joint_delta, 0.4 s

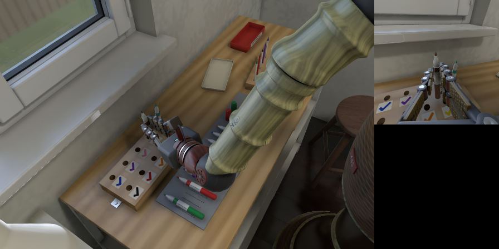R joints -17 27 85 45 -115 60 -26, 717 -11 138, 75 -58 -32, -60 -80 6, 14. Torso joints 349. Camera 463 476 755, 19 -63 -76, -97 -23 -6

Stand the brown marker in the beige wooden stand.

R514672466370442665555486
